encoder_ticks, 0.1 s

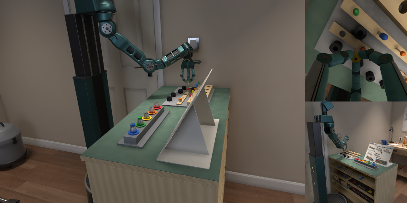R joints -29 38 79 39 -100 121, 496 307 953, 1 1 -100, 19 -98 -1, 14, tips 0 -15 151, 12 7 152, -14 8 151. Torso joints 706. Base. Camera 905 -1141 1332, -41 85 -33, 91 42 -7
1720,2482,2950,2487,916,3420,14,0,-15,151,12,7,152,-14,8,151,706,0,0,2048

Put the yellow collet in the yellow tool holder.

1780,2435,3070,2487,865,3483,0,0,0,143,-8,-5,138,6,-3,139,706,0,0,2048
